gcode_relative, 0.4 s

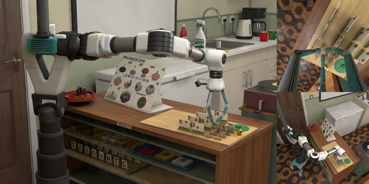R 171 -760 905, 0 0 -100, 90 -43 0, 18, tips 0 -16 200, 13 7 199, -13 8 199. Base. Camera -1827 -902 1543, 94 24 -25, 24 -97 0

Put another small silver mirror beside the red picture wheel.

G91 G1 X-0.5 Y0.0 Z-20.4 A0.0 B0.0 C0.0 S18.1
